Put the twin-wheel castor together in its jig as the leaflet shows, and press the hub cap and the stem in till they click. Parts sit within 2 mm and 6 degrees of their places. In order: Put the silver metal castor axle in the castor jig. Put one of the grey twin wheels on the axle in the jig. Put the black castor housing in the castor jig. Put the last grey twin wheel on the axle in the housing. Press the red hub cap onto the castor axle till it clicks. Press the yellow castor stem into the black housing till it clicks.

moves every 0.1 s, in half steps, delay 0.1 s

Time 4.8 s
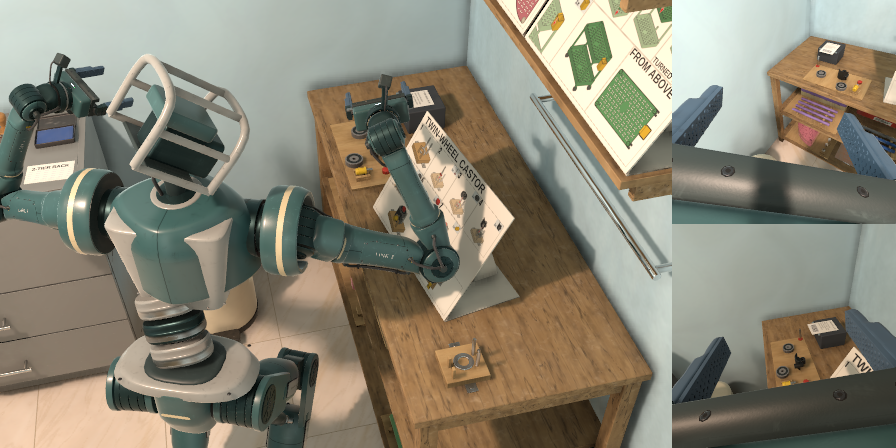C543 R510752624494516598599487508110e537813553 L361756646565531569564526428110e291805605

hold
B500500498
B500499492
B501499485
B501498476
B502498468
B502497461
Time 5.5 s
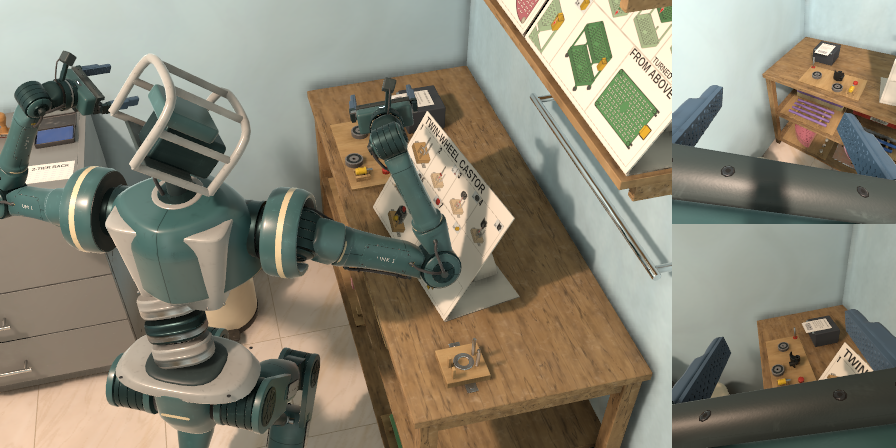C543 R513752620498516599599487504110e538813548 L366756648568531567561526426110e294805610

B502497454
B503496447
B503495441
B503495435
B503495430
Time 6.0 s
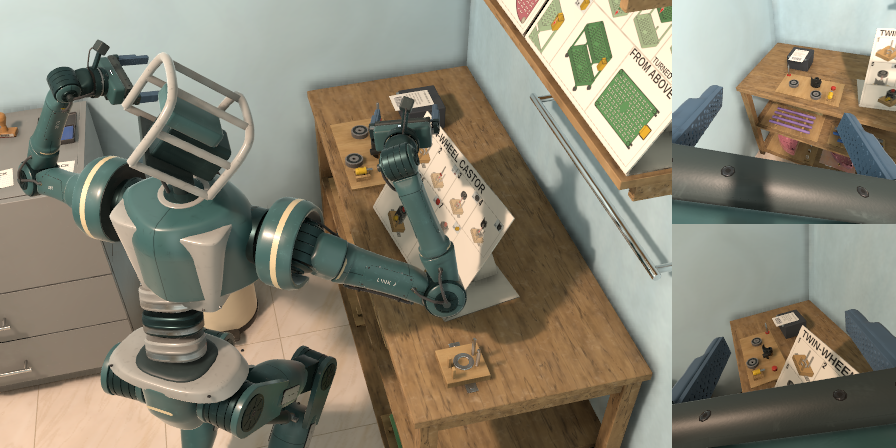C543 R529752599518516597598487484110e538813520 L389756655579531552546526415110e314805634

B504494425
B504494422
B504494418
B504494416
B504493414
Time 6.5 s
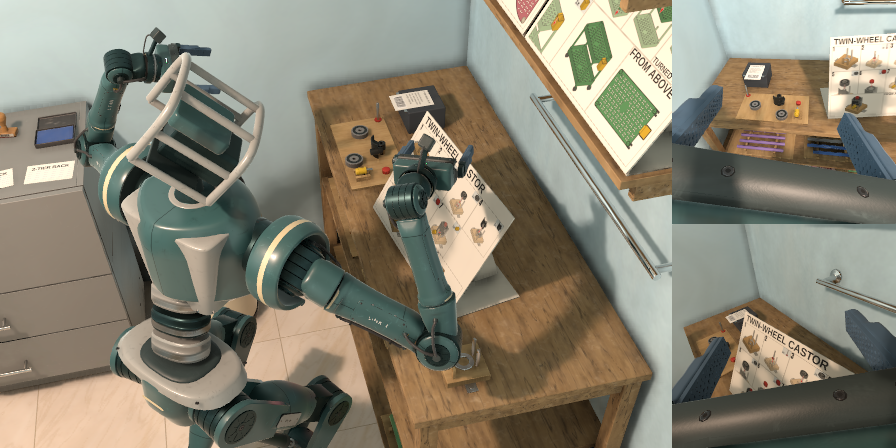C543 R541752568541516590591487461110e532813493 L421756657590531531523526406110e339805654

B504493412
B504493412
B504493413
B504493415
B504494416
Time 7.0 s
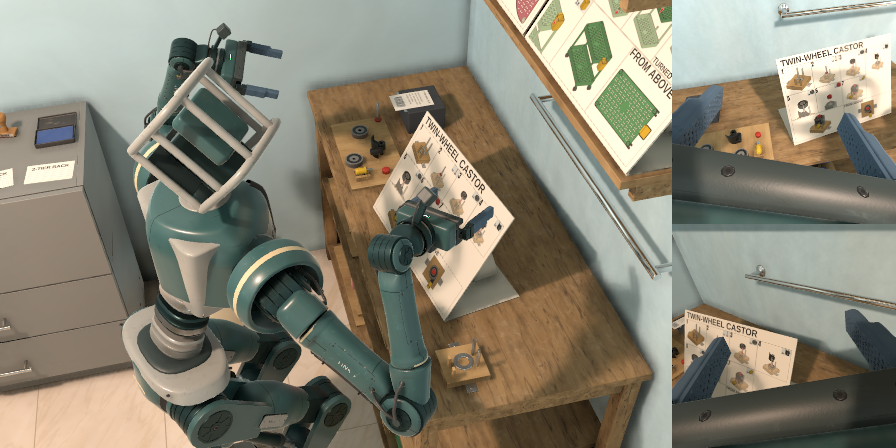C543 R546752526567516573574487434110e514813458 L459756649595531502493526404110e380805671

B504494419
B503494422
B503494426
B503495431
B503495437
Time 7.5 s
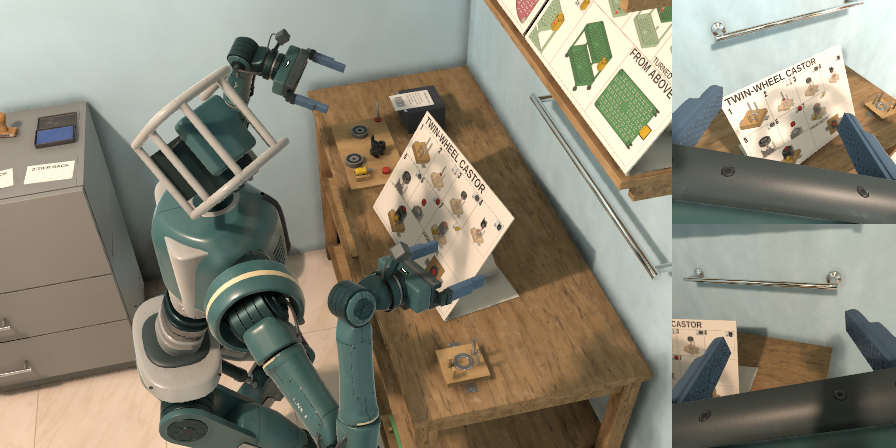C543 R537752485586516548550487415110e484813428 L493756629591531472463526411110e428805674

B503496443
B503496449
B502497456
B502497463
B502498471
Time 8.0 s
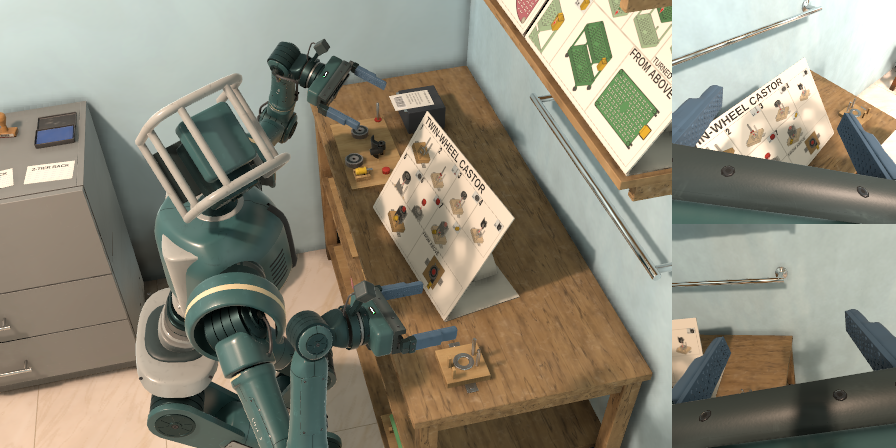C543 R528752464593516532535487407110e467813419 L508756613585531457448526418110e450805670

B501498478
B500499487
B500500494
hold
hold
